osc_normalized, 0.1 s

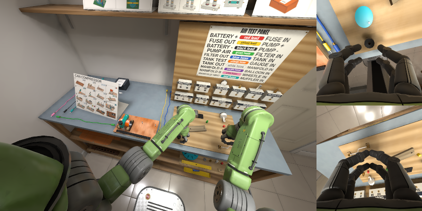R 467 -306 147, 12 -4 -99, 26 97 -1, 0, tips 18 -6 146, 18 7 146, -18 7 146, -18 -6 146. L 462 -38 67, 0 0 -100, -29 -96 0, 37, tips 19 27 147, 18 -26 147, -18 -26 146, -18 27 147. Base. Camera 110 17 745, 65 15 -74, 23 -97 0

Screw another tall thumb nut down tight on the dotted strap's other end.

[0.002, -0.001, -0.001, 0.000, 0.000, 0.000, 1.00, 0.000, 0.000, 0.000, 0.000, 0.000, 0.000, 0.000, 0.000, 0.000, 0.000, 0.000, 0.000, 0.004, 0.002, -0.035, 0.000, 0.000, 0.000, 0.42, 0.000, 0.000, 0.000, 0.000, 0.000, 0.000, 0.000, 0.000, 0.000, 0.000, 0.000, 0.000, 0.000, 0.000, 0.000]
